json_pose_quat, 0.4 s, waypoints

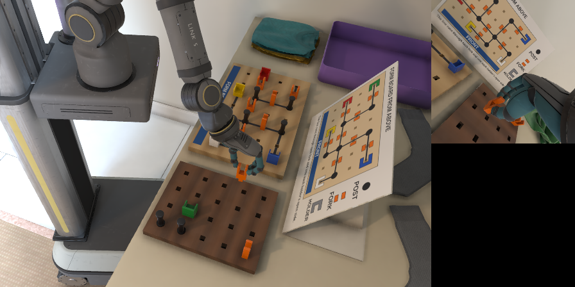R 409 -241 895, 0 0 -100, 94 -33 0, 20, tips 13 21 104, 17 53 105, 3 54 105. Base. Camera 304 -762 1573, 4 65 -76, 100 0 6
{"arm": {"position": [0.409, -0.241, 0.895], "rotation": [0.000, 0.816, 0.578, -0.003], "gripper": 0.020, "thumb": [0.013, 0.021, 0.104], "index": [0.017, 0.053, 0.105], "middle": [0.003, 0.054, 0.105]}, "base": [0.000, 0.000, 0.000]}

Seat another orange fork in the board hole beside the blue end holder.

{"arm": {"position": [0.510, -0.095, 0.885], "rotation": [0.000, 0.816, 0.578, 0.001], "gripper": 0.005, "thumb": [0.013, 0.031, 0.102], "index": [0.017, 0.047, 0.103], "middle": [0.004, 0.052, 0.104]}}
